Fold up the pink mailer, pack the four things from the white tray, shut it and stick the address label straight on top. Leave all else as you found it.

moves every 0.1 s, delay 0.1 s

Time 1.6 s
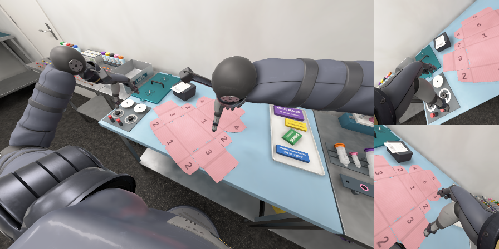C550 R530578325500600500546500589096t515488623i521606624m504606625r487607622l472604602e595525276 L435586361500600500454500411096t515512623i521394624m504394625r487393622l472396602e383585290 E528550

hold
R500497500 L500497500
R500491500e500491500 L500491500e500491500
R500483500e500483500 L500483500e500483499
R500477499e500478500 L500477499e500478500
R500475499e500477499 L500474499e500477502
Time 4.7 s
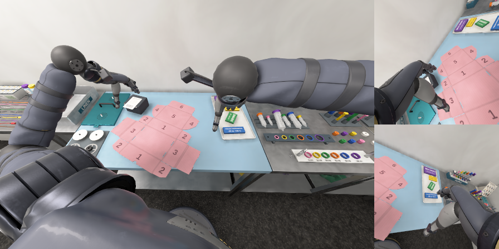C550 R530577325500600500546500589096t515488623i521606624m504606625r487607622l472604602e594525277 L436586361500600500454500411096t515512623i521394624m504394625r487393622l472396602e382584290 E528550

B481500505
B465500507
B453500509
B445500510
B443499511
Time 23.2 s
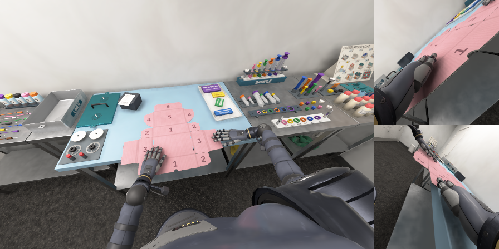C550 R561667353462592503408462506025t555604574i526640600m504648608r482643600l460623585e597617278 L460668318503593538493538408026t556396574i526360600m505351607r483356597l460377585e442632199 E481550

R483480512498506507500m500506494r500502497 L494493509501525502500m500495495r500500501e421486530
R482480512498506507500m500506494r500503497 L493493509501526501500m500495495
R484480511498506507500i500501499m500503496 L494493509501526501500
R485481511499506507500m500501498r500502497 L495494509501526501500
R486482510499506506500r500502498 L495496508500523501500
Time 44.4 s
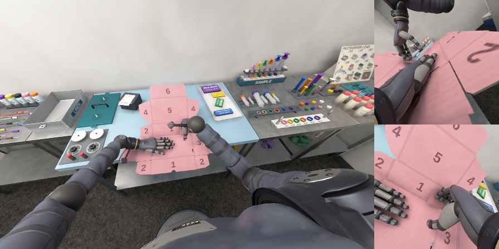C550 R496645358485599498489500599062t515508624i522585625m504585625r487586621l473588609e566626288 L460671341542591507410542491030t555396575i527356596m504346601r482355598l460377586e411607268 E481550

R500501501 Lt501500500
Ri499501500 Lt501500500
Ll499499498
R499501502 Lr501503503
Ri499501500
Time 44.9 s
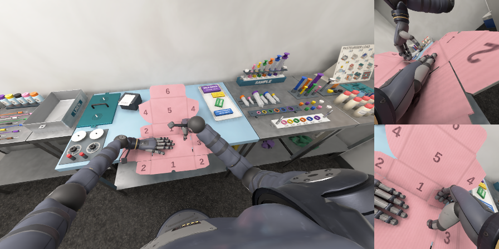C550 R496645358485599498488500599062t515508624i521585625m504585625r487586621l473588609e566626288 L459671341542591507410542491030t556396574i527356596m504346601r482356598l460377585e411607268 E481550

Lt500500501m500505506r501503504l500499499
hold
Ri500502500 Ll500498498
R503495495 Lt496499500r500502503l500498498
R509483480500499500500 Lt497499500
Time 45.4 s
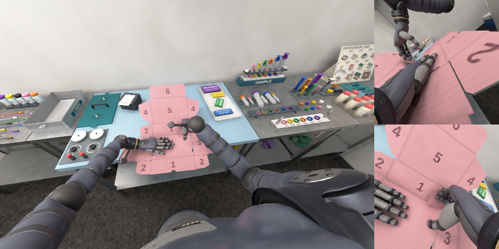C550 R496645359485599498488500599062t515508624i520585625m504585625r487586621l473588609e566626288 L459671341542591507410542491030t556396575i527356597m504346602r483356598l460377585e411607268 E481550

R517476468504496502500 Lt501500500
R524479464510487506500 Lt502501500r500506506
R529485464516480509500i501499500 Lt502501500m500505505l500501501
R530491465518477511500 Lt499500500r500502502
R526497463519479511500e578462447 Lt501500500r500502502l500501501
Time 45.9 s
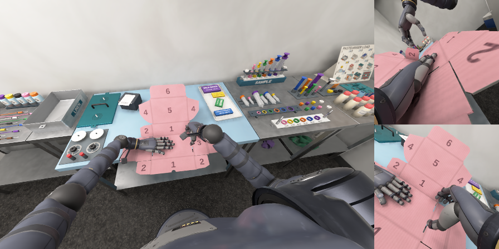C550 R506635344477597509473485595063t515508624i521587625m504585625r487586621l473588609e586625275 L460671341542590508410543491030t556396574i527356597m504346602r482356599l460376584e411607268 E481550

R519505460519484511500e559462440 Lt500499500i499505505r500501501
R514512456519488510500 Lt502501500r500501501
R511520453520491510500 Lt501500500i499506505
R509525451521493510500 Lm499505505
R508528450521493510500 Lt500500501
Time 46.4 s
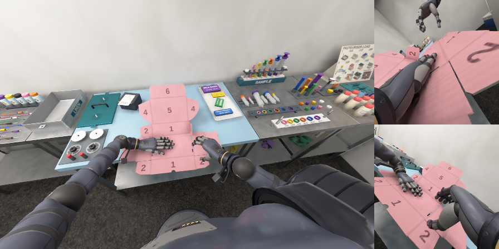C550 R515638322454583532455447572062t515508624i521586625m504586625r487586621l473588609e611608241 L459671341542590507410542491030t556396574i527356596m505346601r482355597l460377585e411607268 E481550

R506531451521493510500 Lt501501500i499505505
R501537457521494511500 Li499504505
R495542464521496512500 Lt499500500m500506506r500502501
R487547477519498513500
R480549488517499514500 Li499507507
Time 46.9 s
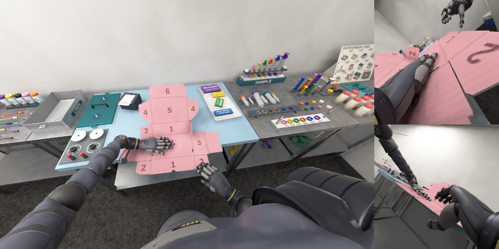C550 R516654299436554554463416539062t515508624i521586625m504586625r487586621l473588609e597607212 L459671341542591507410542491031t557397574i527356596m504346601r482355597l460377585e411607268 E481550

R476545498515500514500e458543534 Lt498500501m500507507
R477540504513500513500e463539546 Lt500501501m500506506r500500501
R480530512510500509500e468530544 Lt500501500i499506507m500506506
R482516522 Lt501501500m500505506r500501501
R484502527 Lt503501500r501502502
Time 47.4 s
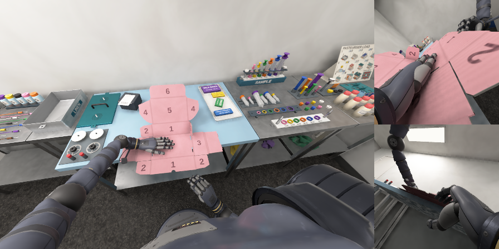C550 R506674297427521565484402514062t515508624i521586625m504586625r487586621l473588609e575627228 L459671341542591507410542491030t555397574i527357596m504347601r482355597l460377585e411607268 E481550

R488491525499500498500 Lt499499500m500506507
R493479517497500496500e516494496 Lt504501500r501503503
R499469507494500494500e533485486 Lt498499500
R502462503490500490500r500501500 Lt501500500r500503503
R502458506486500485500r500503500 Lm500506507r500503504
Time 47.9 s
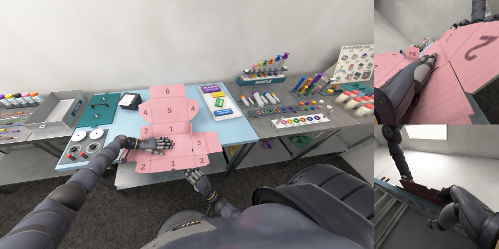C550 R501668307428527564480404518062t515508624i521586625m504586625r488584622l473588609e579626231 L459671341542590507410542491030t557397574i527356597m504347602r483356598l460377585e411607268 E481550

R501458513484500481500r500504500 Lt499500501
R500461521482499479500r500505500l500499501 Lt498500501
R499468529482500479500r500505500l500501500 Lr501501502
R498477535483500480500l499504499 Lm502505505r501501501
R496489539483500481500l498506499 Lt501500500r502501501
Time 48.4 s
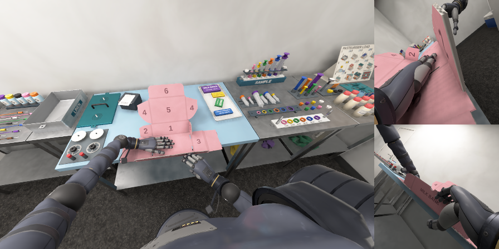C550 R502650314444567549450425544062t515508624i521586625m504586625r488587622l474583610e598616230 L459671342542591508410542490029t555396575i525357597m503347602r481356598l460377585e411607268 E481550

R496501540483500480500r499501500l497507499 Li501506506m503505505r502501501
R497506532486500483500l497506499
R499505517l499501499 Li502506506m504505506
Rl500501500 Lt501500500r501501501
R501503501499500499500r498502500l501498500
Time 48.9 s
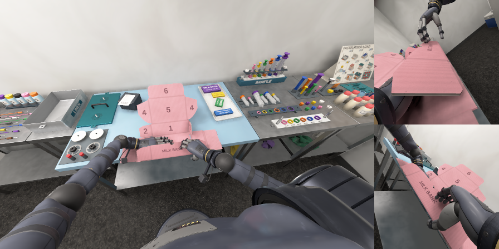C550 R501648329466589530433455559062t515508624i521586625m504586625r488585621l472590609e603617260 L459671341542591507410542489030t556396574i526356597m503346602r483355598l460377585e411607267 E481550

hold
Li502506507m504506506
R506501493498500500500 Lt498499500r500501501
R518497477496499500500 Lt499500500
R530501469495501504500 Li502507507m504506506
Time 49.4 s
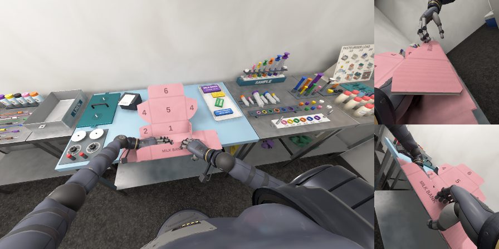C550 R502648328467590529432456559062t515508624i521586625m504586625r487587621l473588609e604616260 L459671342542591507410542489030t557396574i526356597m504346602r483355597l460377585e411607268 E481550

R539512472494507510500
R542519483493511513500r500499500 Lt499500500
R541518495493512513500r501499500 Li502506506
R536513507493511511500r501499500
R532509516493510509500
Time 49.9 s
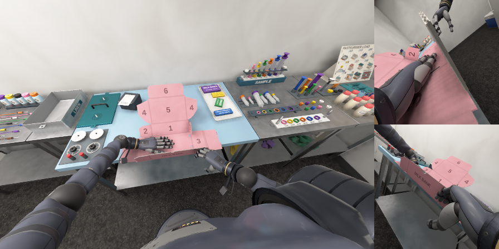C550 R521652317455586524448453571062t515508624i521586625m504586625r487587621l473588609e616603240 L459671342542591507410542489030t555396574i526357597m504347602r483355597l460377585e411607268 E481550

R522503523493509506500 Lt501500500r499501501
R508496529491507504500
R493491531488506501500
R481488528484507498500 Li502506506
R474484520482507496500
